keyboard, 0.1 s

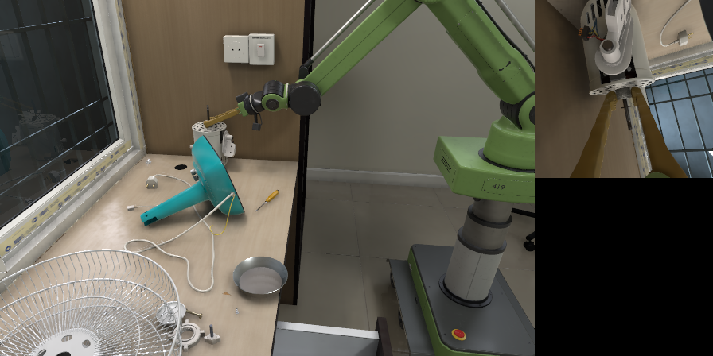R -200 433 1263, -86 43 28, -31 0 -95, 28. Camera 606, 0 46 89, 100 0 0

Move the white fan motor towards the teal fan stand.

> r7 s1 x28
